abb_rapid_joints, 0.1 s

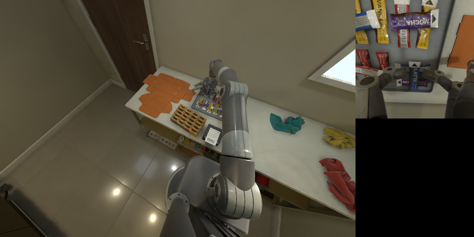R joints -16 75 9 41 -29 75 -88, 776 248 841, 0 2 -100, 3 100 2, 35, tips 0 -30 158, 30 124 157, 0 28 160, -30 124 157. Torso joints 807. Base. Camera 1 184 1659, 45 21 -87, 41 -91 0
MoveAbsJ [-15.6,75.3,8.8,40.9,-29.2,75.1,-87.8], vmax, fine, tool0;
g_MoveTo 34.5;
Set_thumb [0.0,-30.2,157.9];
Set_index [30.3,124.1,157.1];
Set_middle [0.0,27.6,160.0];
Set_ring [-30.3,124.1,157.1];
Set_torso [806.5];
Set_base [0.0,0.0,0.0];

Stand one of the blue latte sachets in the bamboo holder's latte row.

MoveAbsJ [-15.9,77.4,8.8,39.2,-29.2,74.8,-87.9], vmax, fine, tool0;
g_MoveTo 34.8;
Set_thumb [0.0,-30.7,157.9];
Set_index [30.3,124.6,157.3];
Set_middle [0.0,27.4,159.7];
Set_ring [-30.3,124.6,157.3];
Set_base [-0.1,0.0,0.0];
